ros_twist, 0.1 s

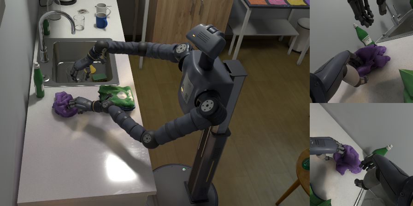R 626 -306 141, 8 2 -100, 97 23 8, 41, tips 15 19 124, 21 75 125, 4 75 125, -13 75 122, -28 77 109. L 667 -183 31, 49 -27 -83, -73 40 -56, 41, tips 15 -19 124, 21 -75 125, 4 -75 125, -13 -76 122, -27 -77 109. Base. Camera 697 1313 1434, -23 -71 -66, -97 21 11

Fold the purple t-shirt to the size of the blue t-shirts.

right_twist: {linear: {x: 0.000, y: 0.000, z: 0.000}, angular: {x: 0.00, y: 0.00, z: 0.00}}
right_gripper: {position: 0.041}
right_thumb: {thumb_x: 0.000, thumb_y: 0.000, thumb_z: 0.000}
right_index: {index_x: 0.000, index_y: 0.000, index_z: 0.000}
right_middle: {middle_x: 0.000, middle_y: 0.000, middle_z: 0.000}
right_ring: {ring_x: 0.000, ring_y: 0.000, ring_z: 0.000}
right_little: {little_x: 0.000, little_y: 0.000, little_z: 0.000}
left_twist: {linear: {x: 0.000, y: 0.000, z: 0.000}, angular: {x: 0.00, y: 0.00, z: 0.00}}
left_gripper: {position: 0.041}
left_thumb: {thumb_x: 0.000, thumb_y: 0.000, thumb_z: 0.000}
left_index: {index_x: 0.000, index_y: 0.000, index_z: 0.000}
left_middle: {middle_x: 0.000, middle_y: 0.000, middle_z: 0.000}
left_ring: {ring_x: 0.000, ring_y: 0.000, ring_z: 0.000}
left_little: {little_x: 0.000, little_y: 0.000, little_z: 0.000}
cmd_vel: {linear: {x: 0.000, y: 0.000}, angular: {z: 0.00}}
